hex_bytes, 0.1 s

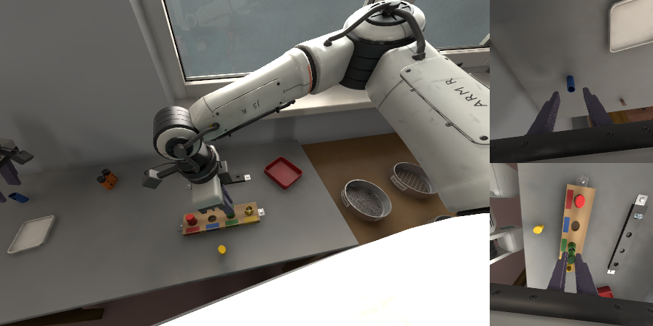R -45 405 197, 21 98 4, -18 0 98, 16. L -722 429 258, -49 87 -9, 17 0 -99, 50. Base. Camera 492, 0 76 65, 100 0 0

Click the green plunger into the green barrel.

806801818800800800F0181F80083B7EE7F97E99BA800800800
